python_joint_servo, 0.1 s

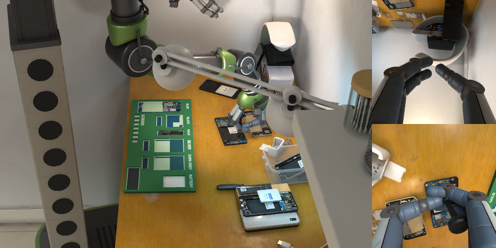R joints -15 -3 78 -16 -48 -148, 434 -134 46, -17 3 -98, -97 15 17, 0, tips 0 4 125, 12 -1 128, -12 4 128. L joints -18 -31 128 -46 -57 -61, 438 165 302, 71 -29 -64, 35 94 -4, 4, tips 0 11 146, 12 -10 147, -12 -10 147. Torso joints 792. Base. Camera -116 -1398 1054, 23 78 -58, 96 -28 0
right.servo_j([-0.270, -0.059, 1.357, -0.273, -0.829, -2.583])
right.gripper.move(0.000)
right.move_thumb(0.000, 0.004, 0.125)
right.move_index(0.012, -0.001, 0.128)
right.move_middle(-0.012, 0.004, 0.128)
left.servo_j([-0.318, -0.544, 2.238, -0.800, -0.990, -1.056])
left.gripper.move(0.004)
left.move_thumb(0.000, 0.011, 0.146)
left.move_index(0.012, -0.010, 0.147)
left.move_middle(-0.012, -0.010, 0.147)
torso.move(0.792)
base.move(0.000, 0.000, 0.000)

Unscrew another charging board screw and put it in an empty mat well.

right.servo_j([-0.263, -0.067, 1.364, -0.172, -0.786, -2.800])
right.move_thumb(0.000, 0.018, 0.112)
right.move_index(0.012, -0.015, 0.119)
right.move_middle(-0.012, -0.007, 0.121)
left.gripper.move(0.005)
left.move_thumb(0.000, 0.012, 0.146)
left.move_index(0.012, -0.011, 0.147)
left.move_middle(-0.012, -0.010, 0.146)
